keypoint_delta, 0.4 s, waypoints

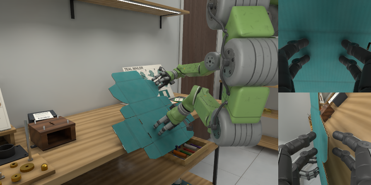R 86 193 1171, -76 24 -60, -30 70 65, 30, tips 18 -23 146, 18 23 147, -18 23 146, -18 -23 147. L 112 362 909, -49 72 49, -70 1 -72, 60, tips 18 38 147, 18 -37 147, -18 -38 147, -18 38 147. Base. Camera 377, 0 20 98, 100 1 0

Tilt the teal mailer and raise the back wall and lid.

R466501467496507507503489490t500506500i500491499m500493500r500507500 L497506502497500495503501502t500499500i500496501m500500500r500498501 B500500500
